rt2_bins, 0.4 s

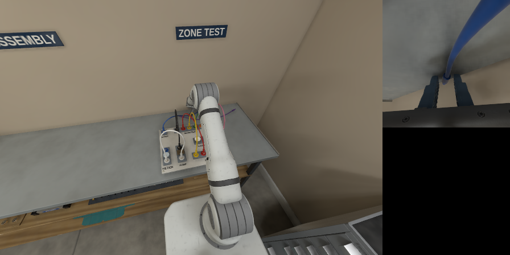R 823 -141 16, 52 -49 -70, 68 73 0, 24. Base. Head -13 46. Camera 2 132 675, 68 -16 -72, -22 -97 0

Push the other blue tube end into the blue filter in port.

0 128 128 128 128 127 128 255 128 128 128 128 128
